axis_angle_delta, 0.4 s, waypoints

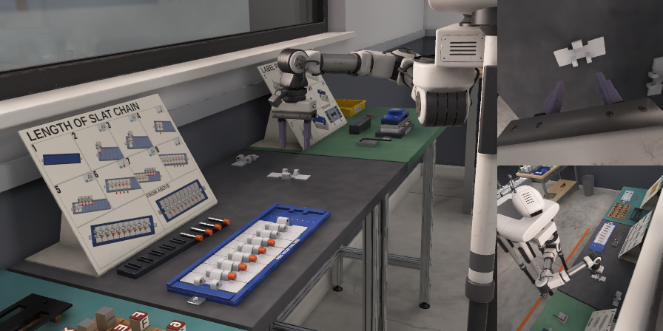R 631 -28 86, 0 1 -100, 100 4 1, 57. Base. Camera -31 1382 477, 48 -83 -28, -87 -49 -5

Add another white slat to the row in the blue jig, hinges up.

position: 0.3 1.9 -2.3; rotation: 0.00 0.00 1.00 1.5
base: 0.0 0.0 0.0
